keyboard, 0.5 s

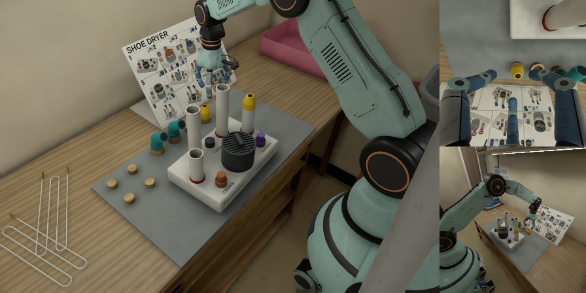R -23 609 900, -1 100 -2, -92 -1 -38, 64, tips 0 -40 147, 34 20 146, -35 20 146. Base. Camera 756, 0 70 71, 100 -1 0

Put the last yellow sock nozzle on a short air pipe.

> a21 f46 i1 l1
